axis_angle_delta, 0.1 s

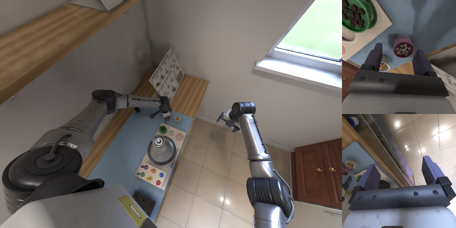R 628 -45 1031, 0 0 -100, 0 -100 0, 94. L 486 330 881, 0 0 -100, 48 88 0, 68. Base. Camera 209 41 1663, 36 30 -88, 64 -77 0

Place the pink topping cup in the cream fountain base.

right position: 0.0 0.0 0.0
left position: 1.2 0.7 -0.2; rotation: 0.53 -0.81 0.24 0.2
base: 0.0 0.0 0.0
